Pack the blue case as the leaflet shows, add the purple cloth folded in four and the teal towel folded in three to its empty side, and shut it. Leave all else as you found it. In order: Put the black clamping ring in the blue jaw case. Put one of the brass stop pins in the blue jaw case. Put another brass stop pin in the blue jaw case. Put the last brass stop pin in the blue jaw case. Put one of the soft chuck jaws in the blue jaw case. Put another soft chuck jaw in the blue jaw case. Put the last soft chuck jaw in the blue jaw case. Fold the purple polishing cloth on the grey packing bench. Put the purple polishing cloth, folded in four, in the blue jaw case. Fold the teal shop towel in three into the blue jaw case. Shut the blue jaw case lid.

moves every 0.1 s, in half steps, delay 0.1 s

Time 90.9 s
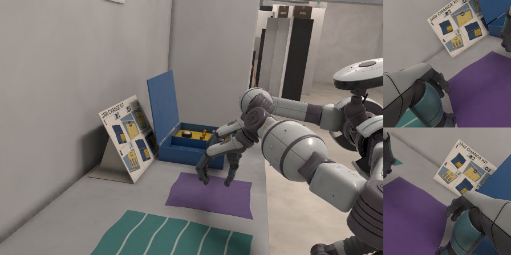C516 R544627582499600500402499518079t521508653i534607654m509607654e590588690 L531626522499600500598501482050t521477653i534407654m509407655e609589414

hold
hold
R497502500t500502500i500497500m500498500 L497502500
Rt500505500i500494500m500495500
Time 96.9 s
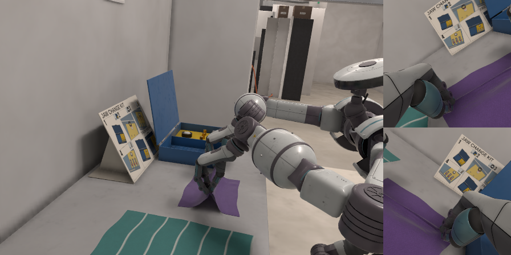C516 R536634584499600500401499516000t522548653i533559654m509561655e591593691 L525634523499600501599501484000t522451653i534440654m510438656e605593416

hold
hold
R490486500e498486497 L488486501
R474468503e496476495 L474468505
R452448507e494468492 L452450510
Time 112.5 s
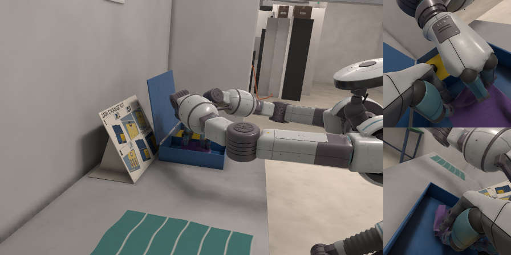C516 R530640653498600494469494405000t519543653i534561654m509563655e634607726 L504640657500600496482496402000t522459654i534439654m510439655e552596539

R501516504 L501518504
R501506502504500499500
hold
R500500500500500500500
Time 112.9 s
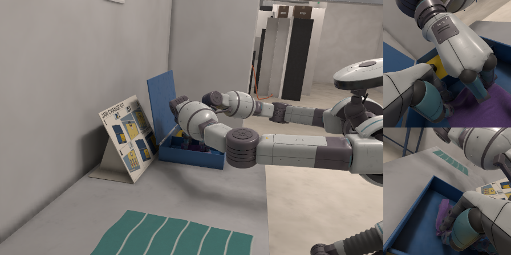C516 R530644654500600499469499405000t519543653i534561654m509563655e634607726 L505644659500600501482501402000t522459654i534439654m510438655e553600538

hold
R500502500
Rt503513496i498495498m500494497e502492503 Lt501484495i498505498m499505497
R500502500t502501499i500508502m501508500 L500502500t500497498i500491502m500491500
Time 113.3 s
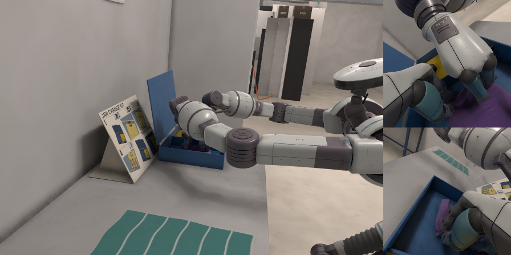C516 R530644654500600499469499405000t519543653i534561654m509563655e634607726 L505644659500600501482501402000t522459654i534439654m510438655e553600538

R500502500t502484500i501526502m501525501 Lt500515500i503473502m500472501
Rt502474501i500533501m500531501 L500504500t500524500i502467502m500467501
R501500502503500500500t501474500i500526499m499522499 L500500500504500499500t500524500i500470498m499475500
R501496507510500497500t500486500i499517498m499514499 L502496506513500497500t500513499i498484498m499486499
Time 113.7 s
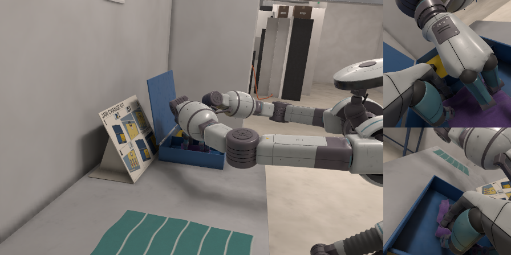C516 R530645654500600499469499405032t521531653i535582656m510584656e634606726 L505644659500600501482501402032t522470654i536419657m510415655e553600538

R500484510518500494500t500496500 L501484512518500496500i498493498m499489499
R500466510519500492500i500504499 L501468514518500496500m500489500
R502446503515502496500i500501500m500502500 L501446507513500497500m500489500e499488486
R503426485503504500500 L499426486504496499500m500490501e493462478
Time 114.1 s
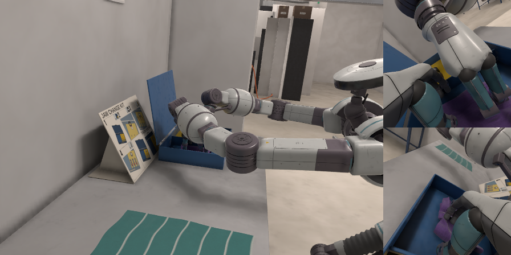C516 R530642656503600509469509405060t522517653i534598654m509597655e631603725 L504641660502599511482511402057t522482653i533403655m509406653e553604535

R505424458496508501500 L487422454496490501500m500500501e491452459
R507450428496512501500 L474448419494484499500m500503500e492468425
R506480411498516501500 L466480395496480498500m500504500e493488401
R507496408498516501500 L460496384499478498500e496496391
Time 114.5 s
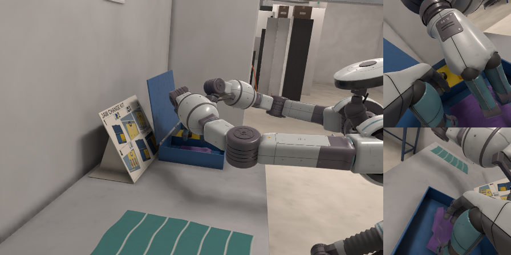C516 R531628650503600509464509407061t522517654i534598655m509598655e628598724 L503628653501599511488511401062t522483653i533402654m509399655e551596527

R505494412498516501500 L464496386499478498500
R509494417498516501500 L468494388499478498500m500501500
R507496418498518501500 L471496388499478498500e511496400
R501498418498518501500 L472498387499478498500
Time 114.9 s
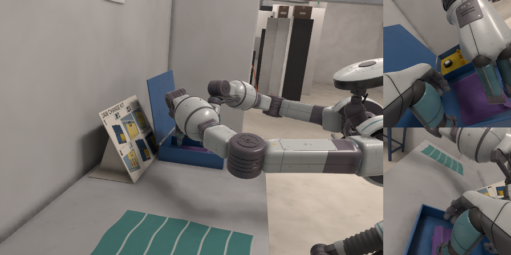C516 R532627631503600508453509412061t522518654i534598655m509598655e623598721 L495627629500599510504510401061t522483653i533402654m509401654e551596505

R493498417500516503500e462492474 L475496385499478498500
R490500416500516503500e458490469 L483498384499476498500
R489498417500516503500e454492465 L486498381497476500500
R487498416498516501500e451494460 L488498385497478500500
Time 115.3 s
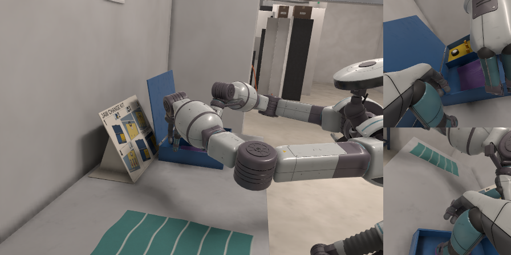C516 R531627615503600507443508418061t522518654i534598655m509598655e615596715 L490626606499600510520510403060t522483653i533402654m509402654e555596484

R486500417500516503500 L488500385497478500500
R483500417500518503500 L488500385499478498500e541494409
R483500417498518504500 L489500382499478498500e543492413
R483500417498518504500 L490500383499478498500e544494420
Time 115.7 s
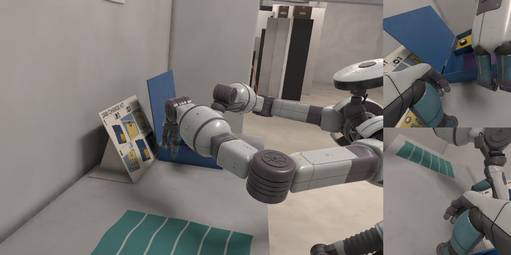C516 R528627598503600507433507426061t522518654i534598655m509598655e604595706 L488626583498600508535508407060t522483653i533402654m509402654e562595465

R484502418500516503500 L491502385497478500500e546496423
R483500417500516503500 L491500385497478500500e547494427
R480500416498518501500 L491500382497476500500e550492428
R482500415500518503500 L491500382499476498500e551494432
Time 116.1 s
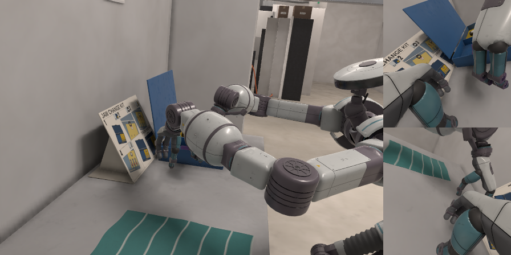C516 R525627581502600505425505434061t522518654i534598655m509598655e594593695 L486626559497600507550507413060t522483653i533402654m509402654e572594449

R479500415500516503500 L493500384499478498500e552494436
R479500415500516503500 L494500382499478498500e551496442
R479502415498518504500 L494500382497476500500e554494442
R479502415498518504500 L495500384499476498500e554494445
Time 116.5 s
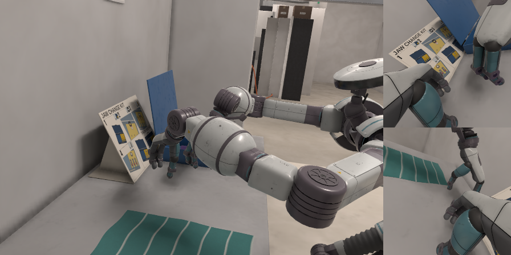C516 R520627564502600505417504444061t522518654i534598655m509598655e584591680 L484626535497600505563506423060t522483653i533402654m509402654e582593435

R476500415500518503500 L497500383499478498500e554494450
R475498413500516503500 L497500383499478498500e551492455
R474496411498516504500 L497500383497476500500
R475504413497518502500 L500502383496476498500
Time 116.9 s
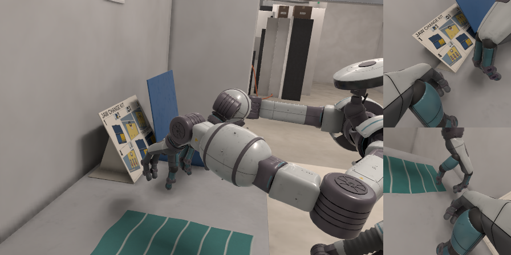C516 R515626546501600504411502455061t522518654i534598655m509598655e576589663 L484626511497600504575505434060t522483653i533402654m509402654e593591424

R472500413497518502500 L498498384499476498500
R472502410500518503500e478490400 L498500384499476498500
R471502408500518503500e482484400 L499500382499476498500
R473500407500518503500e486484394 L501500382497476500500
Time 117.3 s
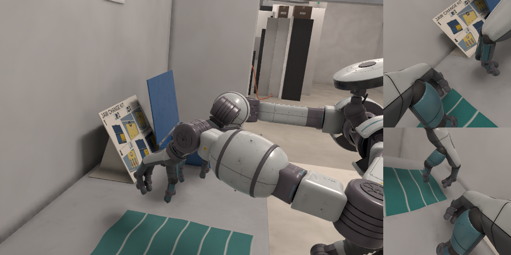C516 R510627528501600502406501466061t522518654i534598655m509598655e571589644 L483626488497600503585504447060t522483653i533402654m509402654e604591417

R471500408497518502500e492460402 L501502382497476500500
R470500407497518502500e498428397 L501500385499476498500
R468496411498518504500e503436394 L502500386499478498500
R472498415498516504500e506466394 L504500398499480498500
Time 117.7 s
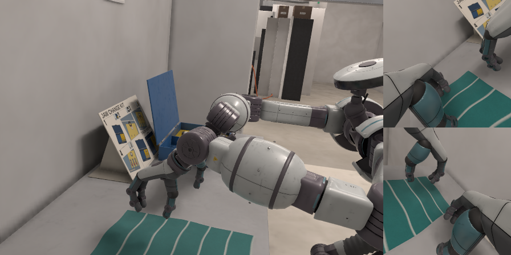C516 R504627509500600501402501479061t522518654i534598655m509598655e569581623 L484626464498600502593502463060t522483653i533402654m509402654e613590411

R474500429497512502500 L503502414499482498500
R479498448497510502500 L500500439499486498500
R487500470 L502500463497492500500
R494500487 L500498484497496500500
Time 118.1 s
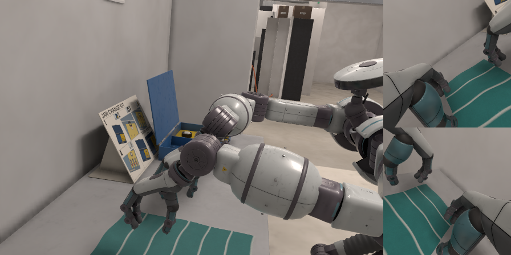C516 R498627494500600500401500488061t522518654i534598655m509598655e570577604 L484627445499600501597501474060t522483653i533402654m509402654e618589409

hold
hold
hold
R496514501 L497516502
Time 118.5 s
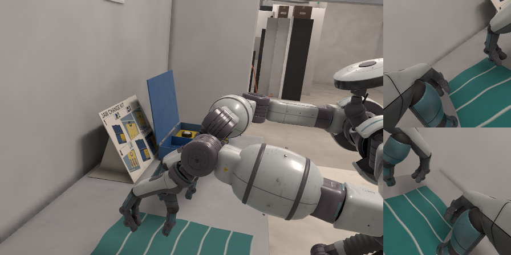C516 R498627493499600500401499489061t522518654i534598655m509598655e571577602 L484626444499600500597501476060t522483653i533402654m509402654e618589409

R491532505 L492532506
R483554508e498524504 L486556508
R479568512 L480566510500498500500
R479568509 L482570509
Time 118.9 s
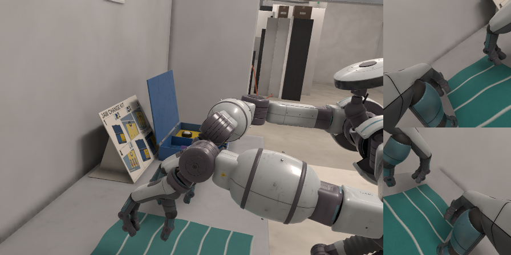C516 R496632493499600500401499489061t522518654i534598655m509598655e570580603 L483632444499600500597501476060t522483653i533402654m509402654e617591409

R483560508500498500500 L485560510
R490546503 L491546505
R495536504 L497536502e500498500
R498528501e500510500 L500528500e502498499
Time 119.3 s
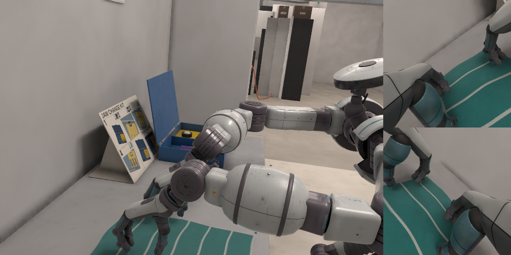C516 R493645495499600500401499488061t522518654i534598655m509598655e570587603 L480644446500600500597500477060t522483653i533402654m509402654e615593410

R500524500 L500522500
R500514500 L500516500
hold
hold
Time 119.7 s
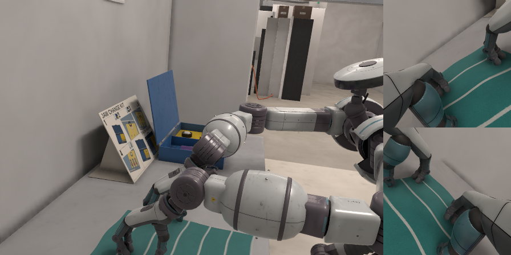C516 R493649495499600500401499488060t521518653i534598655m509598655e570589603 L480648446499600500597501477060t521483653i533402654m509402654e615593410

Rt500499500 Lt500500501
hold
Rt500503500i500496500m500496500 Lt500496500i500503500m500503500
Rt500505500i500495500m500495500 L499510498t500495500i500505500m500505500
Ri500495500m500495500
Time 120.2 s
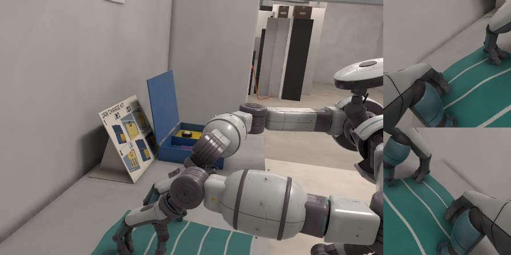C516 R493649495500600500401500488058t521519653i534597655m509597655e570589603 L480648446500600500597500477058t521482653i533403654m509403654e615593410

Ri500495500m500495500 L499508498t500495500i500504500m500505500
Rt500504500i500495500m500495500 Li500505500m500505500
Rt500505500i500495500m500495500 Lt500496500
Ri500495500m500495500 Lt500495500i500504500m500504500
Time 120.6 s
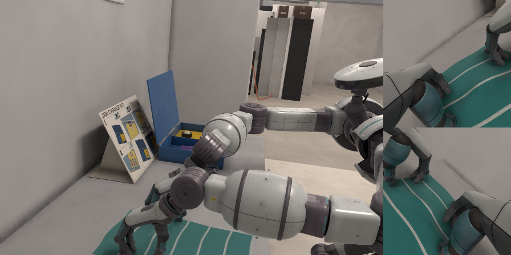C516 R493649495500600500401500488049t521521653i534590655m509590655e570589603 L480648446500600500597500477049t521479653i533410654m509410654e615593410

Rt500505500i500495500m500495500 Li500504500m500504500
Rt500505500i500495500m500495500 Lt500495500i500504500m500504500
Rt500506500i500495500m500495500 Lt500495500i500504500m500504500
Rt500506500i500495500m500495500 Lt500494500i500504500m500504500
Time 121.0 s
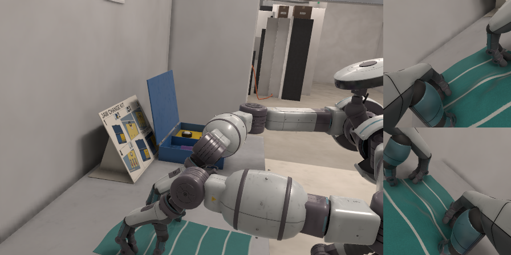C516 R493649495500600500401500488040t521524654i534584655m509584655e570589603 L480648446500600500597500477041t521476653i533414654m509414654e615593410

Rt501506500i500495500m500495500 Li500504500m500504500
Rt501507500i500494500m500495500 Lt501494500i500504500m500504500
Rt501507500i500494500m500495500 Lt501494500i500504500m500504500
Rt500507500i500494500m500495500 Lt501494500i500504500m500504500
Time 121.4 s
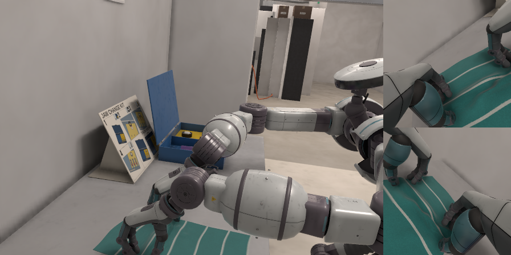C516 R493648495500600500401500488028t521529654i534578655m509578655e570589603 L480648446500600500597500477032t521471654i533419654m509419654e615593410

Rt500507500i500494500m500495500 Lt500494500i500504500m500504500
Rt500507500i500494500m500495500 Lt500494499i500504500m500504500
Rt500508500i500494500m500495500 Lt500494499i500505500m500504500
Rt501508500i500493500m500494500 Lt500494500i500505500m500504500
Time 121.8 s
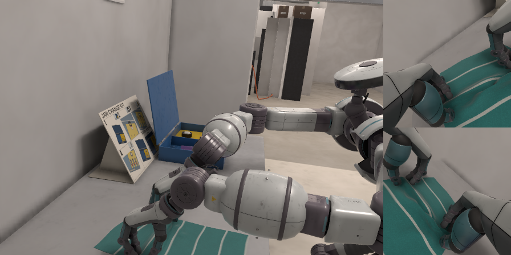C516 R493648495500600500401500488015t521536654i534571655m509572655e570589603 L480648446500600500597500477021t521465653i533424655m509424654e615593410

Rt501508499i500493499m500494499 Li500505500m500504500
Rt501508499i500493499m500494499 Lt500496500i500505500m500504500
Rt500507499i500494499m500495500 Lt500495500i500505500m500505500
Rt500504500m500496501 Lt500494500i500505500m500505500
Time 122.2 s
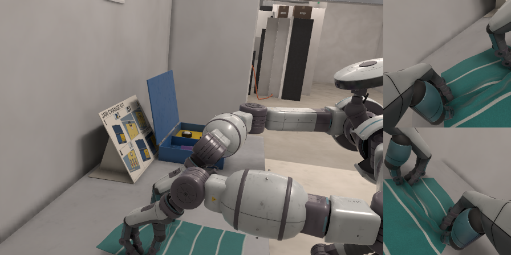C516 R493648495499600500401499488001t521543654i534564655m509565654e570589603 L480648446499600500597501477011t521461653i533430655m509429654e615593410

Rt500503499i499498499m500499500 Li500506500m500505500
R497504500t501510497i498495498m500497498 L499504498t500494500i500506500m500505500
R497494500t501515495i497492497m499494496 L499494498t500493500i500507499m500505500
R497482500t502519495i497491497m499492496 L499482498t500493500m500505500
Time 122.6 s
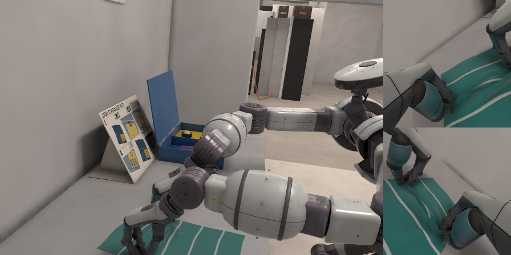C516 R493648495499600500401499488000t521544654i535563655m509564655e570589603 L480648446499600500597501477000t521456654i534436656m509435655e615593410

R500468500 L499468498t500492499
R503456500 L500456500t500493498i499504499m500502499
R503448500 L501446502t501488496i498506498m500505497
R500450500i497490496e500470497 L500450500t501483494i497509497m499508496
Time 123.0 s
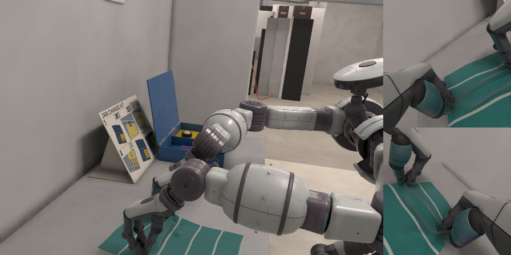C516 R493642495499600500401499488000t521545654i534563655m509564655e570586603 L480642446499600500597501477000t521453654i535438655m509437655e615593410

R500462500e500474497 L500462500t502481494i497509497
R500476500e500480497 L500478500m499508496
Re500494500
hold
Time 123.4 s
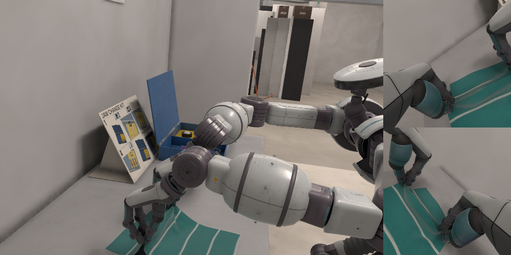C516 R493635495499600500401499488000t521545654i534563655m509564655e570581603 L480634446499600500597501477000t521453654i534439655m509438655e615591410

Rm499492496
hold
L500498500
R504486502500502500500 L501484504
R508466507500504500500 L501466512500504500500
